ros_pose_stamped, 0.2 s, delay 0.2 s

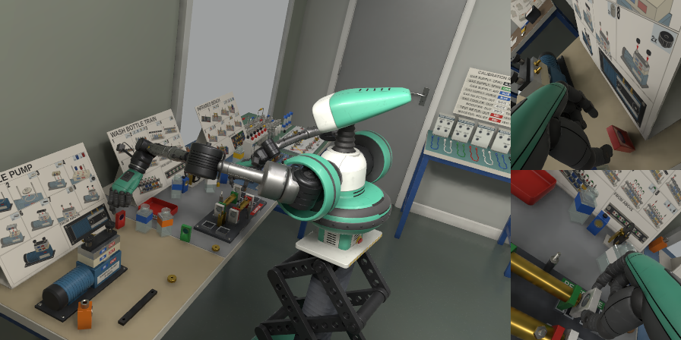R 462 -30 91, -1 0 -100, 97 26 -1, 17, tips 15 24 124, 15 68 125, 6 45 63, -10 42 56, -22 42 51. L 599 432 89, 0 0 -100, 19 -98 0, 27, tips 15 -18 124, 15 -76 125, 7 -44 74, -10 -40 66, -21 -39 59. Base. Camera -440 1208 882, 51 -75 -42, -77 -61 17
right_pose: {position: {x: 0.4619, y: -0.0296, z: 0.0908}, orientation: {x: -0.609, y: -0.793, z: 0.002, w: 0.006}}
right_gripper: {position: 0.0168}
right_thumb: {thumb_x: 0.0154, thumb_y: 0.0244, thumb_z: 0.1240}
right_index: {index_x: 0.0146, index_y: 0.0677, index_z: 0.1250}
right_middle: {middle_x: 0.0065, middle_y: 0.0447, middle_z: 0.0626}
right_ring: {ring_x: -0.0097, ring_y: 0.0420, ring_z: 0.0562}
right_little: {little_x: -0.0219, little_y: 0.0418, little_z: 0.0509}
left_pose: {position: {x: 0.5987, y: 0.4317, z: 0.0893}, orientation: {x: -0.995, y: -0.097, z: 0.002, w: 0.001}}
left_gripper: {position: 0.0271}
left_thumb: {thumb_x: 0.0148, thumb_y: -0.0179, thumb_z: 0.1241}
left_index: {index_x: 0.0146, index_y: -0.0762, index_z: 0.1250}
left_middle: {middle_x: 0.0065, middle_y: -0.0438, middle_z: 0.0743}
left_ring: {ring_x: -0.0098, ring_y: -0.0404, ring_z: 0.0661}
left_little: {little_x: -0.0212, little_y: -0.0394, little_z: 0.0594}
base: {forward: 0.0000, left: 0.0000, turn_left: 0.000}

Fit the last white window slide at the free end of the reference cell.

right_pose: {position: {x: 0.4632, y: -0.0270, z: 0.0826}, orientation: {x: -0.604, y: -0.797, z: 0.002, w: 0.006}}
right_gripper: {position: 0.0018}
right_thumb: {thumb_x: 0.0154, thumb_y: 0.0434, thumb_z: 0.1190}
right_index: {index_x: 0.0174, index_y: 0.0496, index_z: 0.1199}
right_ring: {ring_x: -0.0107, ring_y: 0.0430, ring_z: 0.0552}
right_little: {little_x: -0.0216, little_y: 0.0419, little_z: 0.0508}
left_pose: {position: {x: 0.5987, y: 0.4318, z: 0.0892}, orientation: {x: -0.995, y: -0.097, z: 0.002, w: 0.001}}
left_gripper: {position: 0.0272}
left_thumb: {thumb_x: 0.0149, thumb_y: -0.0177, thumb_z: 0.1241}
left_index: {index_x: 0.0146, index_y: -0.0756, index_z: 0.1250}
left_middle: {middle_x: 0.0065, middle_y: -0.0439, middle_z: 0.0744}
left_ring: {ring_x: -0.0098, ring_y: -0.0405, ring_z: 0.0657}
left_little: {little_x: -0.0213, little_y: -0.0394, little_z: 0.0589}
